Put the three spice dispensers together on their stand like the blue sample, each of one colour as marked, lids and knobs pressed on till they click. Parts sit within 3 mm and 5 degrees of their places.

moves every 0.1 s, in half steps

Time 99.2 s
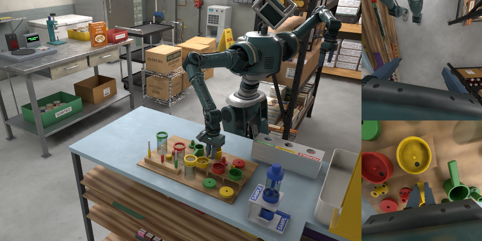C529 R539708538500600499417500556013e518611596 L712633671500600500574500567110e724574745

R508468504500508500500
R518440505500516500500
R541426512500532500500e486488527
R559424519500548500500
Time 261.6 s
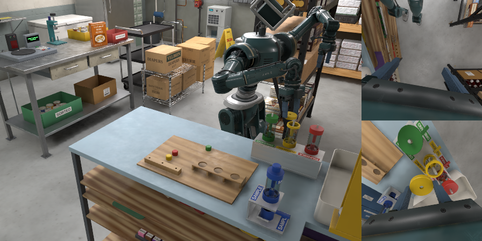C529 R626650538509599486586500550056e550622558 L708633666500600500572500569110e717575741

R561490546502478500500
R540518530502486500500
R519522515500492500500
hold
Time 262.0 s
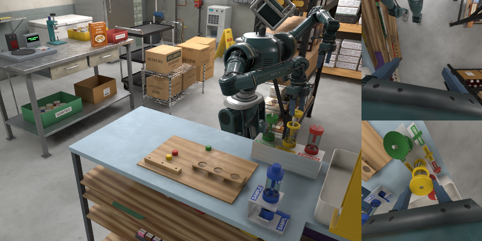C529 R633652543510599487581500559056e558623555 L708633666500600500572500569110e717575741

R500502500
hold
hold
hold
R498508498
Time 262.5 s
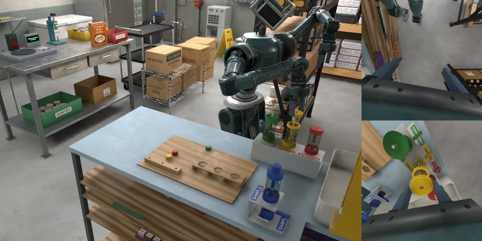C529 R633652543510599487581500559056e558623555 L708633666500600500572500569110e717575741

R498518498500502502500
R500522498
R502518500500500500500
R500520500
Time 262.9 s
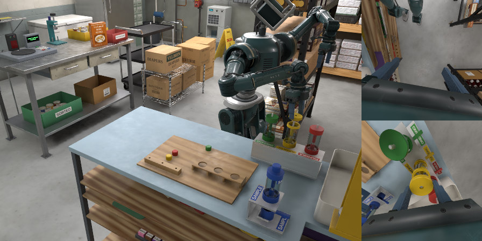C529 R633656543509599487581500558056e557624556 L708633666500600500572500569110e718575741

R500526500
R500528500
R500528500
R498526500
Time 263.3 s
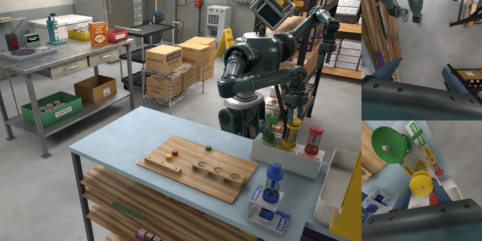C529 R633662543509599487581500558056e556626556 L708633666500600500572500569110e718575741

R498520502
R500512502
R500504500
hold
hold
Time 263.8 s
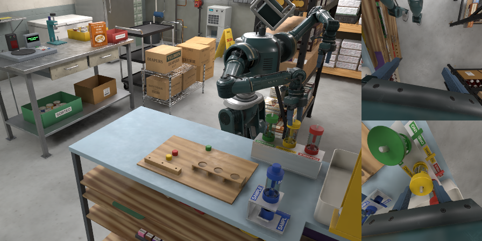C529 R633664543509599487581500558056e555627557 L708633666500600500572500569110e718575741

R500510500
R500518500
R500524500
R500530500
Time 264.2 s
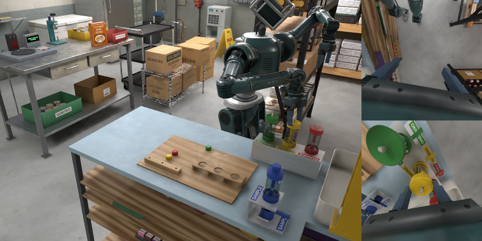C529 R633664543510598486581500558056e555627557 L708633667500600500572500569110e718574741

hold
hold
R498516500
R498506500
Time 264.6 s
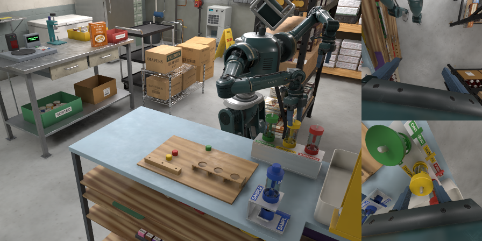C529 R633664543510598486581500558056e555627557 L708633667500600500572500569110e718575741

R500504500
hold
hold
hold
R498496500e498492500
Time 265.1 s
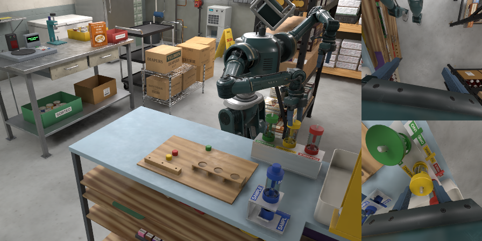C529 R633664543510599486581500558056e555627557 L708633666500600500572500569110e717575741

R498490500e502486498
R500490500e504490498
Re500502500
hold
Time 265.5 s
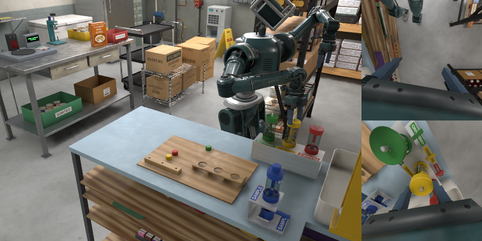C529 R633663543509599487581500558056e556626556 L708633666500600500572500569110e717574741

R500500500
hold
R500500500
R500508500
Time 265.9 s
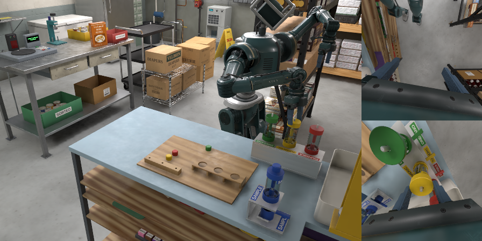C529 R633663543509599487581500558056e556626556 L708633666500600500572500569110e718574741

R500512500500500500514
hold
hold
hold
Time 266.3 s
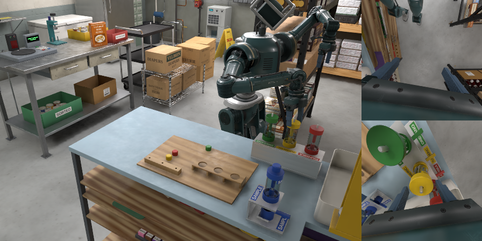C529 R633664543509599487581500558070e555626557 L708633666500600500572500569110e718574741

R498488500
R498456500
R486436501500502500471
R454442505500506500500
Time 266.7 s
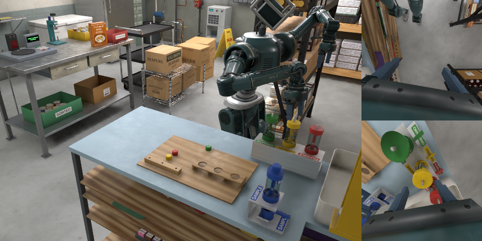C529 R631655543509599487582500557064e556624556 L708633666500600500572500569110e718574741

R422460505502508502500
R400482506504510502500
R390500509504510502500
R388512511504512504500
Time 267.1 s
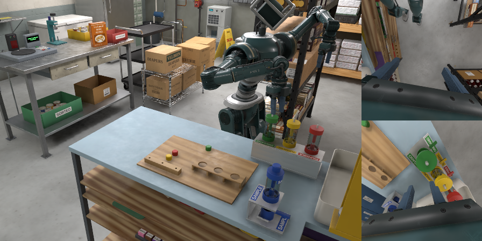C529 R609652545507599488586500551041e538620564 L708633666500600500572500569110e718574741

R390520509504512502500
R392530508504510502500
R394536508504510502500e421476587
R398542508502510502500e433474590
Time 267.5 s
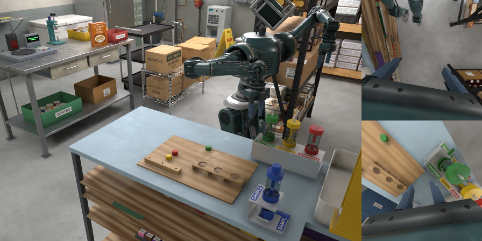C529 R586659546505599490590500544041e518614582 L708633666500600500572500569110e718575741

R400544508502510502500e443476590
R398546510504512504500e453472587
R398546508504512502500e465474582
R398546508504510502500e472478576
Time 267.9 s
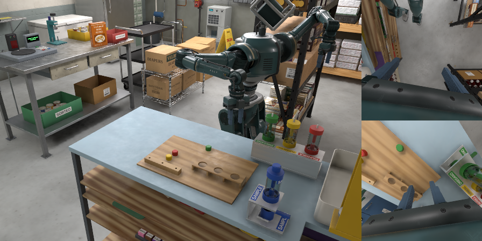C529 R564669548503600492593500536041e508608601 L708633666500600500572500569110e717575741

R400544508504510502500e476484572
R400544508502510502500e484484563
R398546508502510502500e489490553
R400546508504510502500e491496545
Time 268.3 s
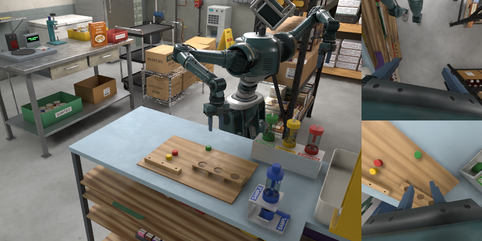C529 R542678550502600494596500529041e504605614 L708633666500600500572500569110e717575741

R400546508504510502500
R400544506502510502500
R398544506502512502500
R400544508504512500500
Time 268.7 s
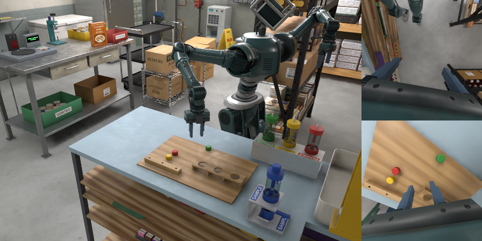C529 R522687551501600496597500522041e503605620 L708633666500600500572500569110e718575741

R402546508504510500500e496518508
R402550506502510502500e496526502
R414552505502508502500
R438552506502506502500
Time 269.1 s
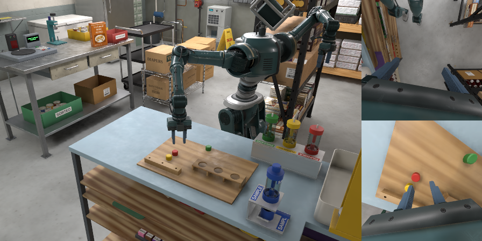C529 R500699553501600499599500515041e502610621 L708633666500600500572500569110e717575741

R462544502
R482522501
R496504500500502500500
hold
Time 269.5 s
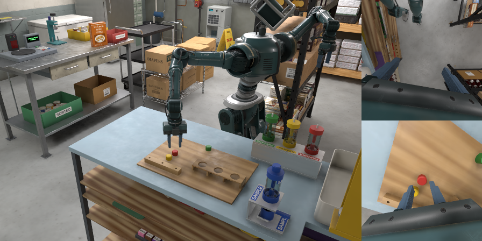C529 R496704554500600499599500513041e502612619 L708633666500600500572500569110e717575741

hold
hold
R502520502
R502538502
R502544500
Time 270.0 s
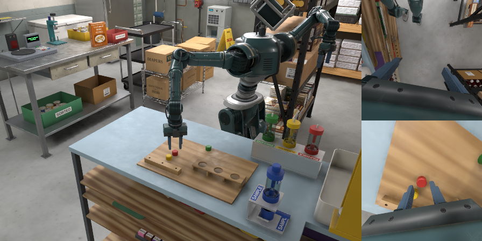C529 R497708554500600499599500513041e502614618 L708633666500600500572500569110e717575741

R500540500
R500528500
R500516500
hold
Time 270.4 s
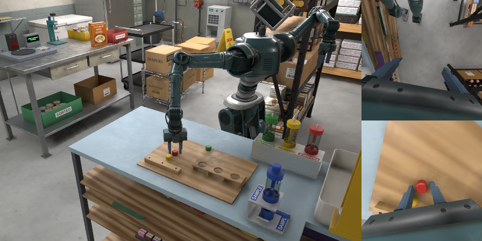C529 R497714554500600499599500513041e503616615 L708633666500600500572500569110e717575741

hold
R500500500498500500460
hold
hold
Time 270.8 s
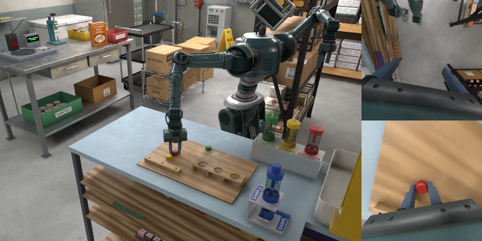C529 R497714554500600498599500513030e503616616 L708633666500600500572500569110e717575741

hold
R502494500
R504466500
R510438499
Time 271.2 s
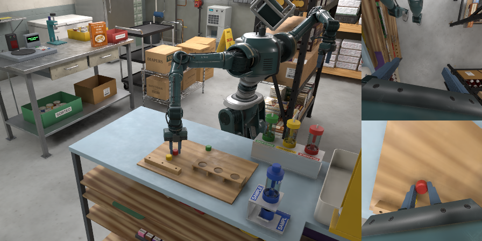C529 R497711554500600498599500513029e503615617 L708633666500600500572500569110e717575741

R534424496e499468520
R562426490e501470514
R583436487e502476502
R593448486502500500500e504480492
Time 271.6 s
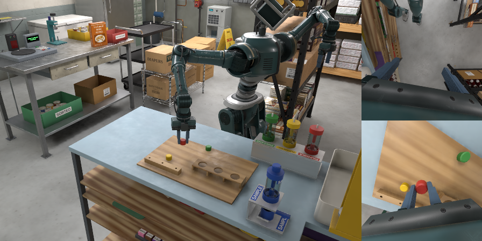C529 R509696552500600498599500513029e503608620 L708633666500600500572500569110e718574741

R597456486e505488480
R599456486
R601456486500500500500
R599458486
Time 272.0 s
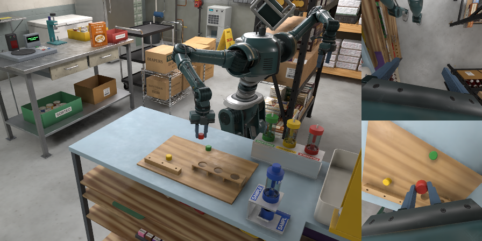C529 R531686549500600499599500513029e504606614 L708633666500600500572500569110e718574741

R599458484
R599458484
R599458484e517516443
R599456484500500500500e520522437
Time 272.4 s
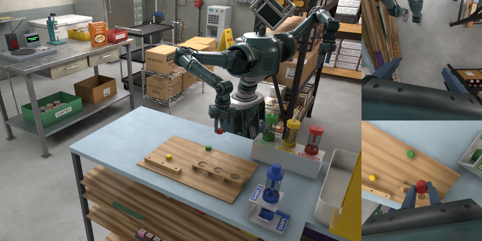C529 R552677545500600499599500513029e507607603 L708633666500600500572500569110e717575741

R599458484e526526430
R599460484
R599462484
R601462484
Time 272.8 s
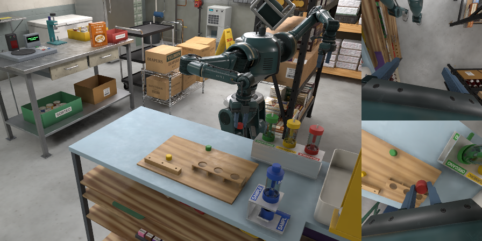C529 R574668542500600499599500513029e514612587 L708633666500600500572500569110e718574741

R603464484
R603466484
R603468484
R603468484
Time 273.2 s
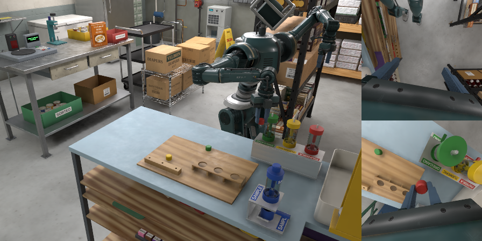C529 R594661539500600500599500513029e530618570 L708633666500600500572500569110e718574741

R603468484
R603468484
R605466484
R605468484e604490460
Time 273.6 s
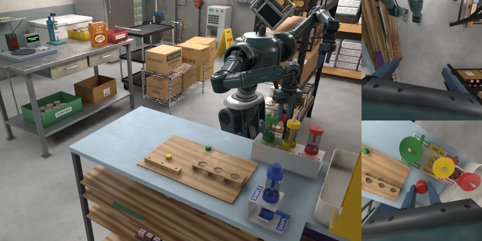C529 R619653535500600500599500513029e552622557 L708633666500600500572500569110e718574741

R603468486e598468470 Le500502500
R603466484e597456480
R603468484e597452488
R597476484e594464496
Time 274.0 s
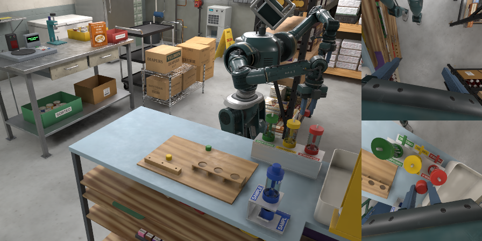C529 R639647532500600500599500513029e574613553 L708633666500600500572500569110e718574741

R577498487e576486499
R552520493e546500501
R524520497e518502501
Re504504500
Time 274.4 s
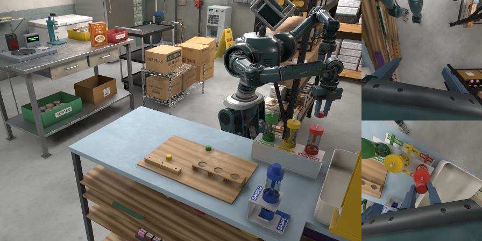C529 R654648530500600500599500513029e585612553 L708633666500600500572500569110e717575741

R500500500
hold
hold
hold
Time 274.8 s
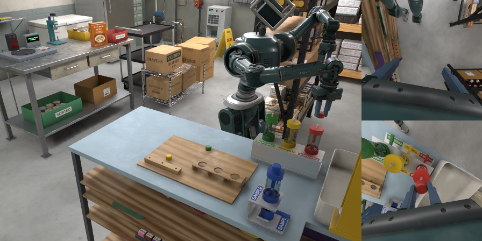C529 R654648530500600500599500513029e585612553 L708633666500600500572500569110e718575741

R500514500500502500500
R500528498
R498536498
R498536498
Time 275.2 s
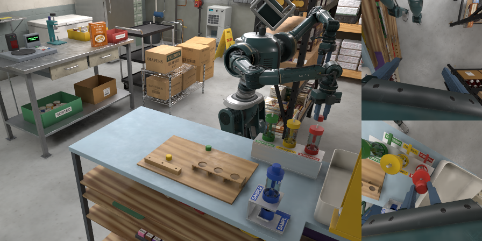C529 R653653530500600500599500512029e584614553 L708633666500600500572500569110e718575741

R500528500
R500520500
R500516500
R500514500
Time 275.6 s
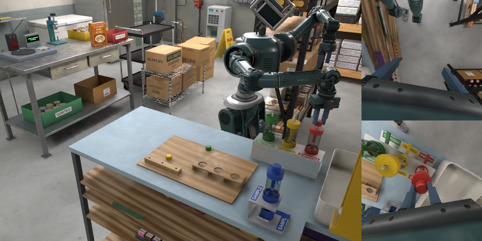C529 R653658530500600500599500512029e584616553 L708633666500600500572500569110e718575741

R502514500
R502514500
hold
hold
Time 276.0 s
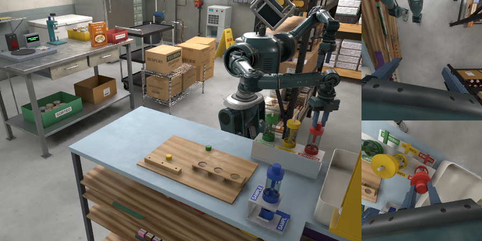C529 R654660530500600500599500512029e584617553 L708633666500600500572500569110e718575741

R500504500500502500512
hold
R500500500500500500500
R500498500
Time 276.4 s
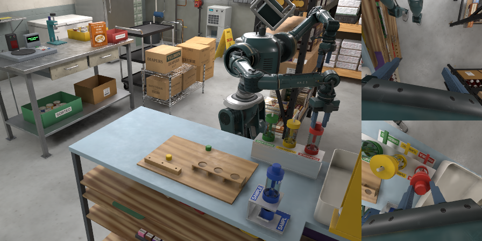C529 R654661530500600500599500511041e584618553 L708633666500600500572500569110e718575741

R500494500
R500474500
R500456498500502500500
R500466500
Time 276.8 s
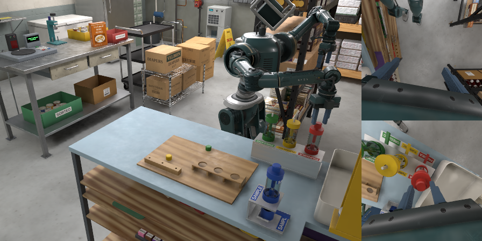C529 R654656530500600499599500511041e584616553 L708633666500600500572500569110e718575741

R500486500
hold
R500500500500500500493
hold
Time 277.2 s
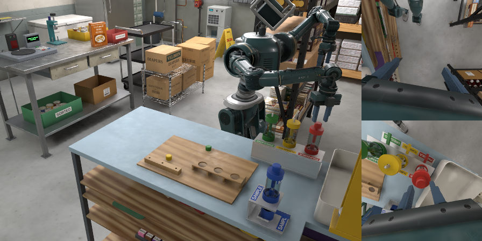C529 R654654530500600500599500511040e584615553 L708633666500600500572500569110e718575741

R500502500
hold
R500502500500500500475
R500500500
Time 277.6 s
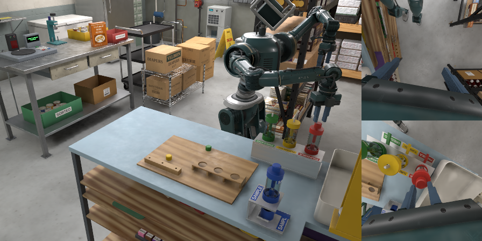C529 R654654530500600499599500511025e584615553 L708633666500600500572500569110e718575741

hold
hold
hold
hold
R500502500
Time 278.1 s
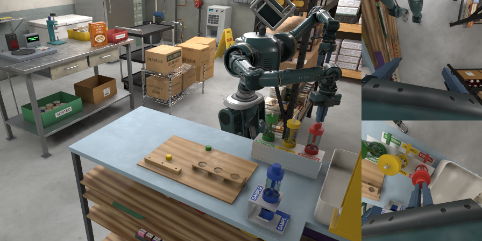C529 R654654530500600499599500511007e584615553 L708633666500600500572500569110e718575741

R500510500
R500516500
R500512500
hold
hold
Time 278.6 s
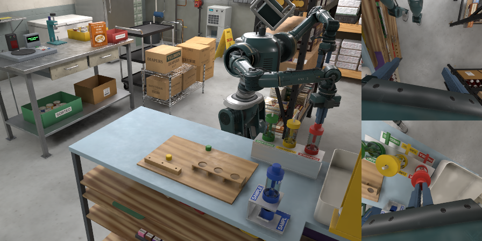C529 R654656530500600499599500511007e584616553 L708633666500600500572500569110e718575741

R498512500
R498520500
R498528498
R500534498
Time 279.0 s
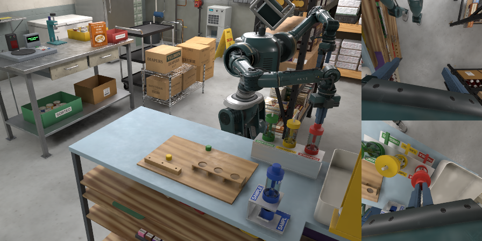C529 R654656530501600499599499511007e584616553 L707633667500600500572500569110e718575741

hold
hold
R498518496
R498506496
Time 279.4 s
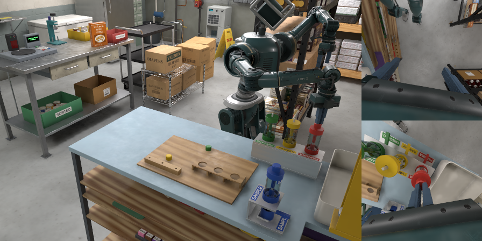C529 R654656530500600499599500511007e584617553 L708633667500600500572500569110e718575741

R500504498
hold
hold
hold
R498500498
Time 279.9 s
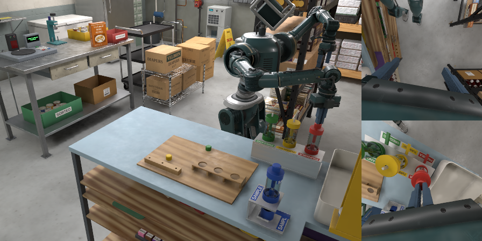C529 R654656530500600499599500511007e584616553 L708633666500600500572500569110e718575741

R496492498500500500534e496492500
R480474501e484482499
R458458504
R428474506
